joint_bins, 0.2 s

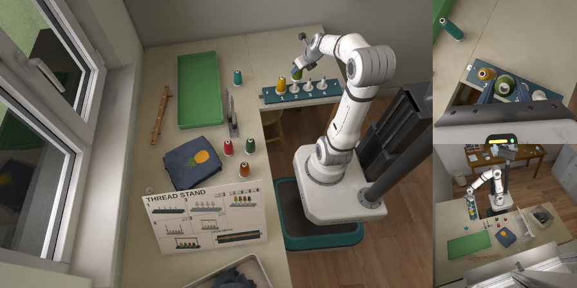R joints 90 -1 128 21 34 -44, 104 -429 953, 20 -36 -91, -88 -48 0, 43. Torso joints 374. Base. Camera 439 497 1907, 6 -52 -85, -99 7 -11

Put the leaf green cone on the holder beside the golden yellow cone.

129 133 130 134 124 116 90 128 128 128 128
